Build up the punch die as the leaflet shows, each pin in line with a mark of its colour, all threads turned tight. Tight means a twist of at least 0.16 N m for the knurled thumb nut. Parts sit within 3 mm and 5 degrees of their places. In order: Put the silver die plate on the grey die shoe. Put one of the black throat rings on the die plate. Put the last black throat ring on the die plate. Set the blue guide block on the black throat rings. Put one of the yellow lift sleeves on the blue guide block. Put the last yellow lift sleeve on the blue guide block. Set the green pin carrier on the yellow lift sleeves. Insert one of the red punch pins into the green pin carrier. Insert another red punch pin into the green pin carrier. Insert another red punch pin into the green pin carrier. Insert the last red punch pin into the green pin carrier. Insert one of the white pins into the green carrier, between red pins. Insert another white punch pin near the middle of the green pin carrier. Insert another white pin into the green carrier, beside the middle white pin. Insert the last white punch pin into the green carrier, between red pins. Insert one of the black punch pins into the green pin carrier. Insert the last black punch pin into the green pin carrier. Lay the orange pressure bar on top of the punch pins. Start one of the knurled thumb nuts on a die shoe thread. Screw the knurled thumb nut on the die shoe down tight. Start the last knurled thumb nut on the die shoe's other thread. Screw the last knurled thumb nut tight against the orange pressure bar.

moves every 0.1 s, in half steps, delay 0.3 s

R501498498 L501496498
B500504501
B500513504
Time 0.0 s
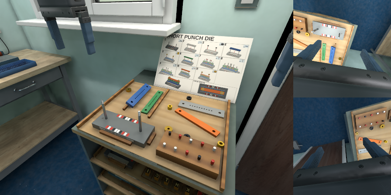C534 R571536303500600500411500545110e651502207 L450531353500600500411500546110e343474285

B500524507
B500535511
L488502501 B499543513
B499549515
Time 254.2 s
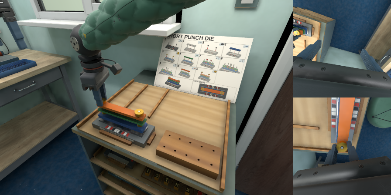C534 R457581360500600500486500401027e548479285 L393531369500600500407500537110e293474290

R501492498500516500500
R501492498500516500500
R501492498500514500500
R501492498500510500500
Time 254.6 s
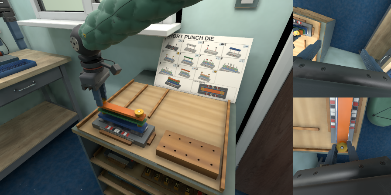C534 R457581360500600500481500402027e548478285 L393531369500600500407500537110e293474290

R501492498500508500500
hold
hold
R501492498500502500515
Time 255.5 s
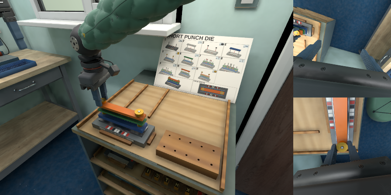C534 R457581361500600500473500404040e547477284 L393531369500600500407500537110e293474290

hold
hold
R501498498
R501500498
Re492504509
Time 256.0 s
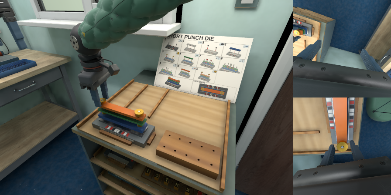C534 R457580361500600500472500404042e546477284 L393531369500600500407500537110e293474290

hold
hold
hold
R501474498
R501448496
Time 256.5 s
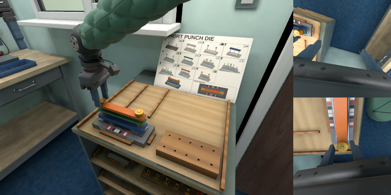C534 R457581361500600500472500404042e546476284 L393531369500600500407500537110e293474290

R497426488
R493414481
R487412470
R483424461
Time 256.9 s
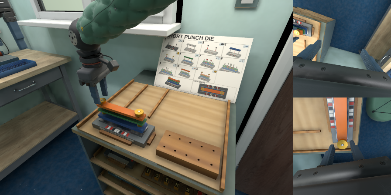C534 R457576361500600500472500404042e546474282 L393531369500600500407500537110e293474290

R484442465
R488460474
R496480485
hold
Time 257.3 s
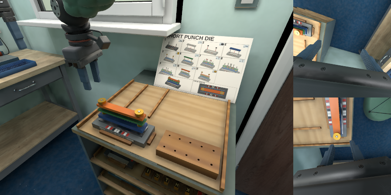C534 R454558355500600500472500404042e546467275 L392531368500600500407500537110e293474290

hold
hold
hold
hold
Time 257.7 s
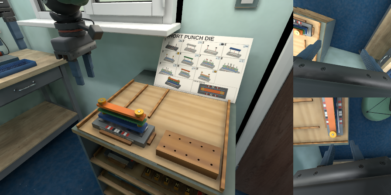C534 R453553352500600500472500404042e546464272 L393531369500600500407500537110e293474290

hold
hold
hold
hold
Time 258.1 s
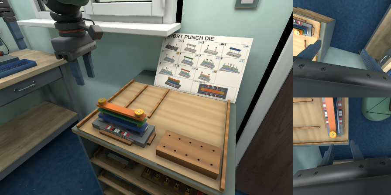C534 R453553352500600500472500404042e546464272 L393531369500600500407500537110e293474290

hold
hold
R501496498
hold
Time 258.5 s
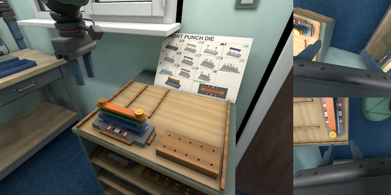C534 R453553352500600500472500404042e546464272 L393531369500600500407500537110e293474290

done
